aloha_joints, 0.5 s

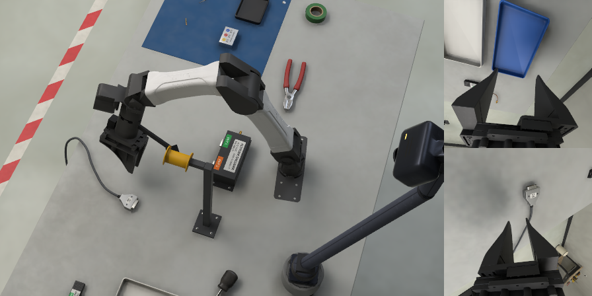R joints 3 27 87 52 67 20, 459 -197 66, 20 41 -89, 20 87 44, 30. L joints 1 23 78 78 89 -4, 396 296 111, 1 -2 -100, 8 100 -1, 75. Camera 146 638 1742, 5 -48 -87, -99 -16 3
[0.013, 0.408, 1.368, 1.355, 1.555, -0.067, 1.00, 0.053, 0.476, 1.519, 0.900, 1.163, 0.354, 0.41]

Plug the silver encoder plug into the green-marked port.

[0.013, 0.408, 1.368, 1.355, 1.555, -0.067, 1.00, 0.092, 0.494, 1.647, 0.605, 1.068, 0.540, 0.41]
